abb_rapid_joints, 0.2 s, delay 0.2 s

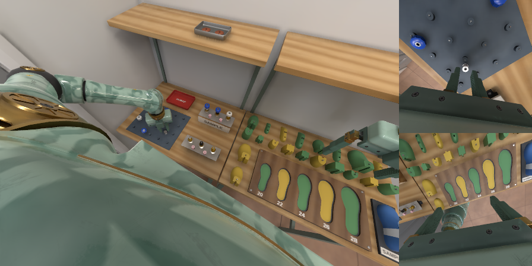R joints 98 55 -93 117 127 -108 96, 405 -242 292, 0 0 -100, 0 -100 0, 110. L joints 31 74 -66 112 81 -74 107, 309 391 45, 0 0 -100, 72 -70 0, 26. Torso joints 434. Base. Head 32 59. Camera 94 36 630, 43 27 -86, 54 -84 0
T_ROB_R: MoveAbsJ [97.8,55.3,-93.3,116.8,127.2,-108.4,96.2], vmax, fine, tool0;
T_ROB_R: g_MoveTo 110.0;
T_ROB_L: MoveAbsJ [31.0,74.4,-65.6,111.5,81.1,-73.8,107.1], vmax, fine, tool0;
T_ROB_L: g_MoveTo 25.7;
Set_torso [433.7];
Set_base [0.0,0.0,0.0];
Set_head [32.5,59.3];

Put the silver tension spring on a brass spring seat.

T_ROB_L: MoveAbsJ [30.6,73.8,-65.8,110.7,80.3,-73.1,107.1], vmax, fine, tool0;
Set_base [0.1,0.1,0.0];
